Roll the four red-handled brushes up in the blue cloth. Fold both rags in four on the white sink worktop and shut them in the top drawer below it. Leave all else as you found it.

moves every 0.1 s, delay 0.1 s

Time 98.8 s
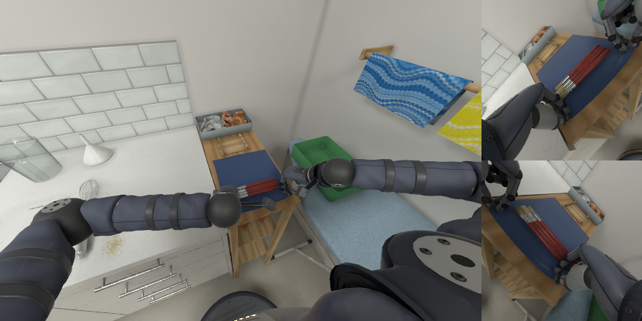C546 R543629336500600500443500582000t515542625i524553626m506552625r490540566l479539559e628555286 L494629318500600500508500400000t515458625i524447626m506448626r490460566l478461560e415581285 E480546

Ri499498499m500499499 L500502501t500493497i499504498m500504498
Rt501513495i498494498m499494496r500500499l500500499 L500502500t501480493i497510496m499511495r500500498l501500498
Rt503525489i496487495m498487493r500500497l500500497 Lt503470487i495515494m498514492r500500497
Rt503531485i495484493m498483491 Lt503467485i495515493m497515492r500500497l501500497
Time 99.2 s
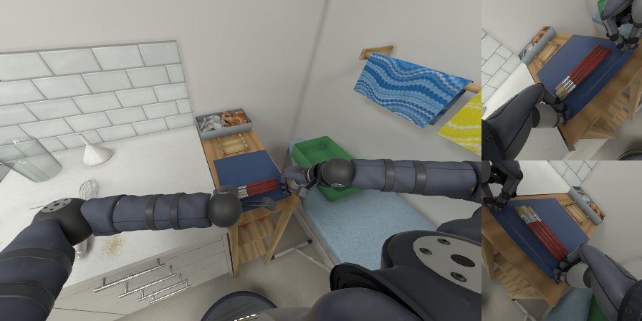C546 R543629336500600500443500582000t516545625i524550625m506550625r490540565l479539559e627555286 L494629318500600500508500400000t515457625i524452625m507452625r490460565l479461559e415581285 E480546

Rr500500497l501500497 Lt503467485r500500497
Rt503529486m498486492r500500497 Lr500500497l501500498
Rl501501498 Lr500500497l500500498
R500501500r500500497l500500498 Lr500500497l500500498
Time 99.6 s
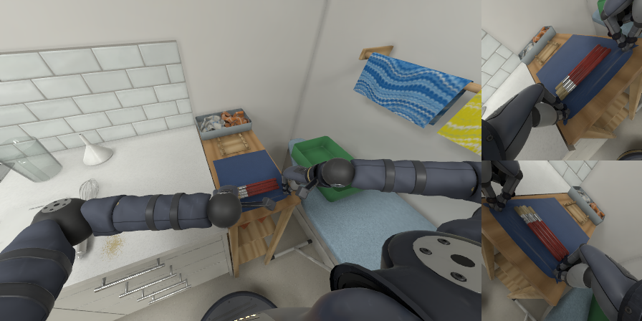C546 R543629336500600500443500582000t515547624i523550626m506547625r490540562l479539556e628555286 L494629318500600500508500400000t516455625i523450626m506454625r490460562l479461556e415581285 E480546

R500502500l500500498 L500502500l500500498
Rr500501497l500500498 Lr500499497l500499498
Rl500501498 L500501500l500499498
Rr500501498 Ll500499498
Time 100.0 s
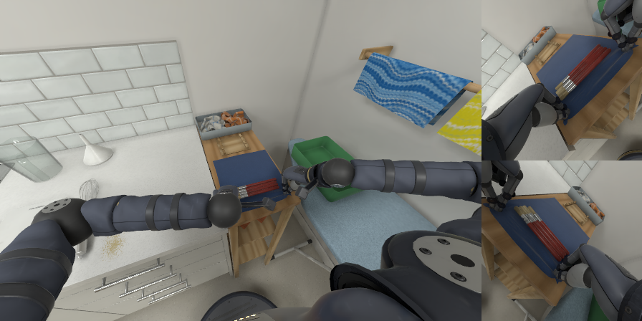C546 R543629336500600500443500582000t515547624i523550626m506547625r490540559l479540553e627555286 L494629318500600500508500400000t516454625i523450626m506454625r490460558l479460553e415581285 E480546

Rr500501498l500501499 Lr499499499
R501501500l500501499 Ll500499499
Rr499501499l500501499 L500502500r500498499
R500501501r499502499
L500501500
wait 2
R500502500
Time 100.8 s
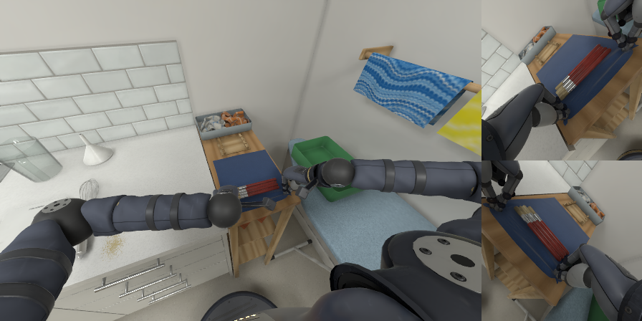C546 R543629336500600500443500582000t515547624i523550626m506547625r490543556l478542551e627555286 L494629318500600500508500400000t516454625i524450626m506454625r490457556l478458551e415581285 E480546

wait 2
R500500501499500501500 L500499501
R500497501 L500497501
R500495501500500500500 L500495501
R500493501 L500493500
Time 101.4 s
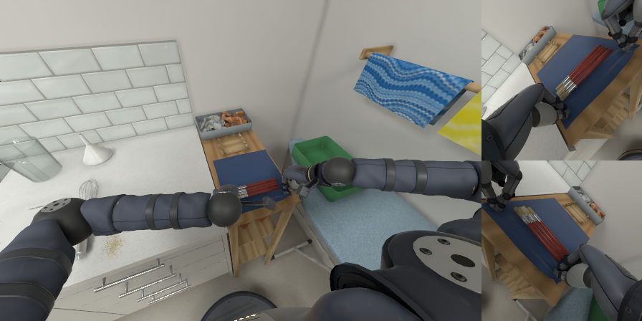C546 R543628336500600499443501582000t515547624i523550626m506547625r490543556l478542551e628555285 L494628318500600500508500400000t516454625i524450626m506454625r490457556l478458551e415581285 E480546

R499492500 L499492500
R499492500 L499492501
R500492501 L499492501t499502499i500500499m500496500r500500501l501500501
R500493501 L500493501499500500500r500501505l501501504
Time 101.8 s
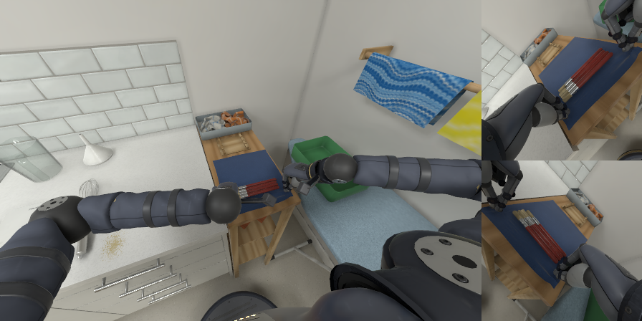C546 R543625337500600499443500582000t515547624i523550626m506547625r490543556l478542551e628555285 L493625319500600500508500400000t516455625i524450626m506454625r490457556l478458551e415580285 E480546

R500494501t500496500i500501500m501503500r500499502l501499502 L500494501t499501499r500502507l501502505
R500495500r500498505l501498505 L500495500t501486494i498508497m499505497r500501502l500501502
R500497500r500498507l501498506 L500497500t501487495i498507497r499500497l500500498
Rt501509496i499495498m499497498r500500502l500500502 Lt500496499i499503500m500501500r499500497
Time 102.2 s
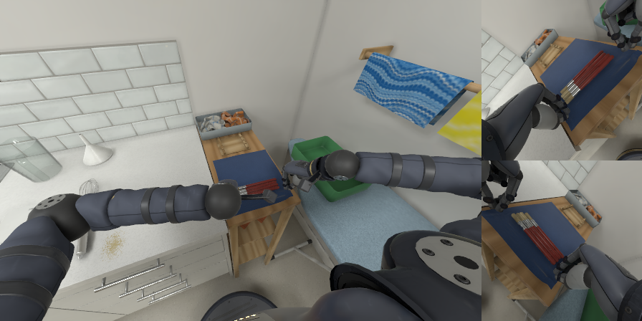C546 R543623337500600500443500582000t515543624i524552626m506550625r490541559l479540554e628554284 L493623319500600499508499400000t516456624i524449625m506451624r490459561l479460555e415578286 E480546

Rt501506497i499496498m499498499r500501497l501501498 Lt500497499m500499500r500499498l500499498
Rt500503499i500498499m499500500r500501497 Lt500498499i499502499m500499500r500499500l500499500
Rt500502499r500500499l500500499 Lt500498499i500502499m500499500r500500502l501500502
Rr500500501 Lr500501503l501501503
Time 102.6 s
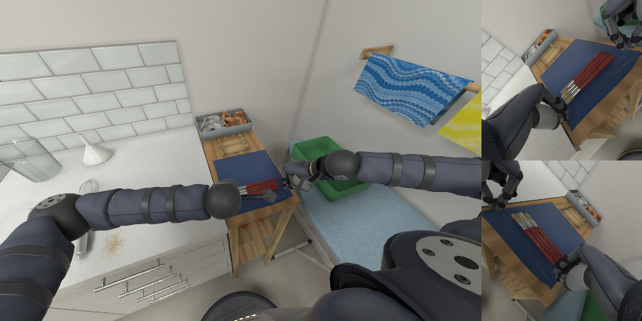C546 R543623337500600500443500582000t516544624i524551625m505549625r490542559l479541553e628554284 L493623319500600499508499400000t515458624i524450625m506451624r490458559l478459553e415578286 E480546

Rl500500501 Lr500501503
Rr500500501 Lt500497499l500501502
Li500499500r500500502
hold
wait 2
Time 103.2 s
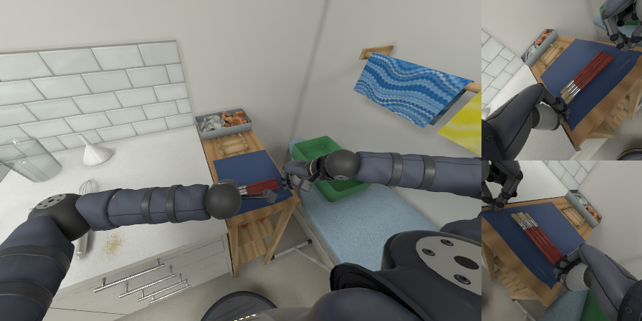C546 R543623337500600499443500582000t516544623i524551625m505549625r490542560l478540554e628554284 L493623319500600499508499400000t515458624i524451625m506451624r490459563l478461557e415578286 E480546

hold
Rt500502499
Lt499498498i501498500
hold
Lt499497498
Lt500496499i500499500m500500501r500500499l501500499
Rt500501499i500501500 Lr500500498
Rt499490502i502512503m499496494r500499501 Ll500499499
Rt499474504i498532504m499489478r500500502l501499501 Li501498500l500499499
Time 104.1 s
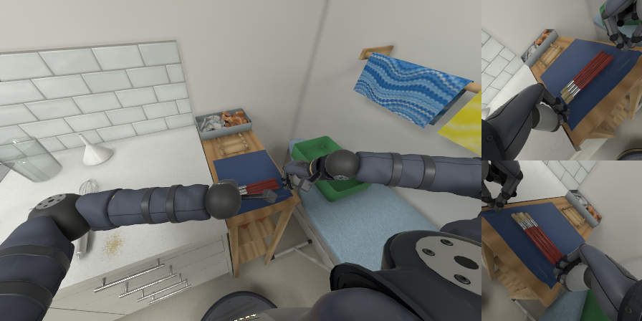C546 R543623337500600499443500582000t516543623i525553626m505549624r490542560l478540554e628554284 L493623319500600499508499400000t515459624i524451625m506451625r490459562l479461556e415578286 E480546

Rt498456502i496542500m500492461r500499503l500500502 Lm500500499
Rt501458498i492538495m501501461r500499505l500500502 Lt499497498
Rt501470496i494524495m501506476l500500502
Ri495511497m501504491
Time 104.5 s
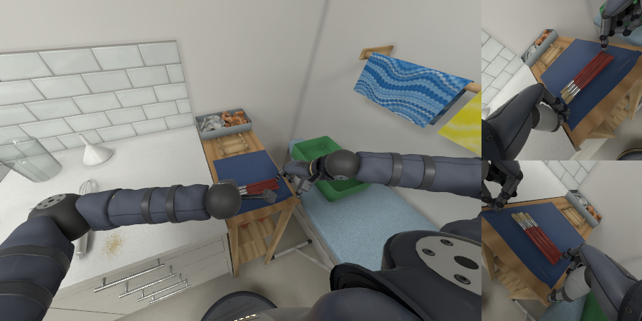C546 R543623337500600499443500582057t515498625i520599626m505542580r490540565l478540557e628554284 L493623319500600499508499400000t515459623i524451625m506451624r490459561l479460555e415578286 E480546

Rt500493498i497504499m500501497l500500502 Lm500500501
hold
Ri499500500m501500499 Li502493502
Rl501499501 Lt499508502i502485504m499504494
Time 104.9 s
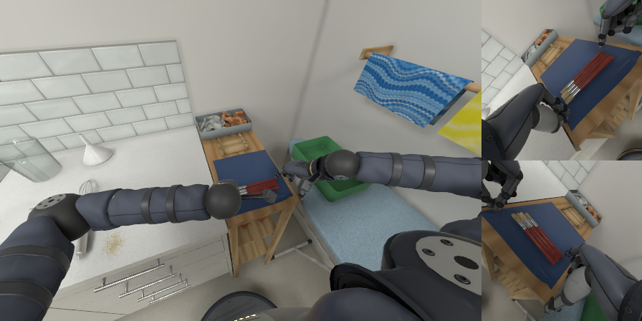C546 R543623337500600499443500582072t515488623i516606624m506544575r490540566l478540559e628554284 L493623319500600499508499400000t515459623i524451625m506451625r490459561l479460555e415578286 E480546

Lt499525504i501466504m499511477r500500501l500500501
Lt497542502i495455500m500508461r500500502l500500502
Lt500543498i491458495m501499460r500501504
Lt501530496l500500502
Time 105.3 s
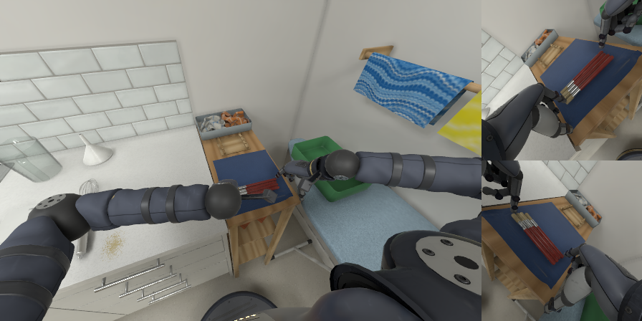C546 R543623337500600499443500582072t515487623i515606624m507544574r490540566l479539559e628554284 L493623319500600499508499400039t513491627i523411629m505462591r490459563l478460556e415578286 E480546

Lt502516496i495488496r500500502l500500502
Li498496498r500500501
Lt500502499r500500501
Li499500500m500500499l501501501
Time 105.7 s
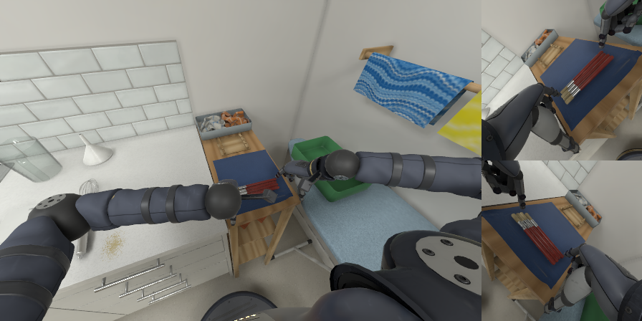C546 R543623337500600499443500582072t515487623i515606624m507544574r490540566l479539559e628554284 L493623319500600499508499400073t515513622i516394624m506457575r490460565l478460559e415578286 E480546

R500500500500499500500t500512502i500494502 L500500500500501500500t500488502i499511502
R499500500500496500500t500518502i500488502 L500500499500504500500t500481502i499519502
R499500499500492501500t499516501i499488501 L501500499500507500500t500483501
R499499498500490501500t499512500i499489500 L501500499500509500500t500487500i500511500
